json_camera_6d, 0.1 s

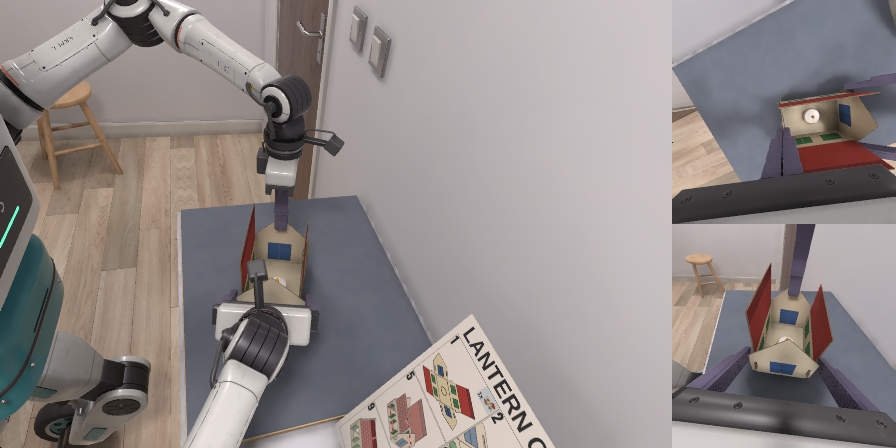R -115 135 726, -9 -4 99, 99 9 10, 121. L -108 -3 801, -12 73 67, -1 68 -74, 0. Camera 679, 13 -73 -67
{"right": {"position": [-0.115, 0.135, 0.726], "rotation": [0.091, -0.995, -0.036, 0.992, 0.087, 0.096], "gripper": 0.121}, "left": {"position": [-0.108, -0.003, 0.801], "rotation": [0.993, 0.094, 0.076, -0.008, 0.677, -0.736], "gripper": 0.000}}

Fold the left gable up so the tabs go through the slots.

{"right": {"position": [-0.115, 0.135, 0.732], "rotation": [0.098, -0.995, -0.034, 0.991, 0.094, 0.090], "gripper": 0.115}, "left": {"position": [-0.108, -0.002, 0.801], "rotation": [0.992, 0.098, 0.083, -0.005, 0.671, -0.742], "gripper": 0.000}}
